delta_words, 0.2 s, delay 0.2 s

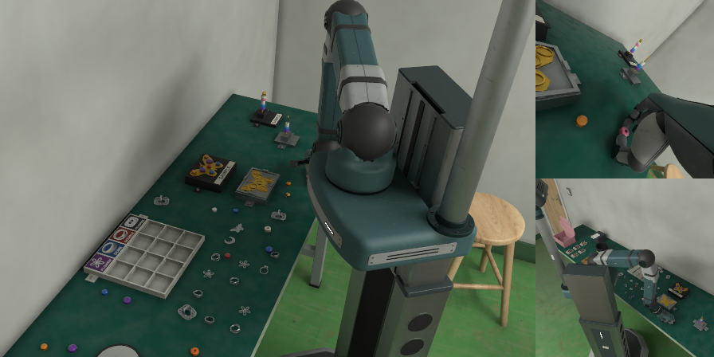R 191 1087 1449, 0 100 5, -6 -5 100, 5, tips 17 31 106, 18 58 108, 7 43 71. Base. Camera 1083, 4 60 80, 100 -6 0

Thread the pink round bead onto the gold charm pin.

R left 3 up 52 away 9 tipaway 0 close 1t500501500i500498499m500500500 B500500500
